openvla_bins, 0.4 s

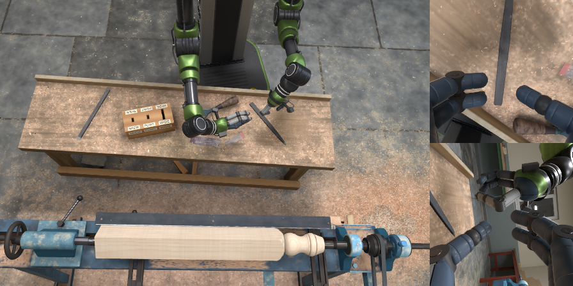R 130 -100 1409, 95 -28 16, 5 -35 -94, 23, tips 0 -20 146, 12 19 146, -12 19 146. L 249 -140 1487, -4 38 92, -81 53 -26, 30, tips 0 24 129, 12 -22 130, -12 -22 130. Base. Camera 1422, 5 -38 -92

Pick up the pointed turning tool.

128 128 129 127 128 127 46 128 128 128 128 128 128 128 128 128 128 128 128 128 128 128 61 128 128 128 128 128 128 128 128 128 128 128 128
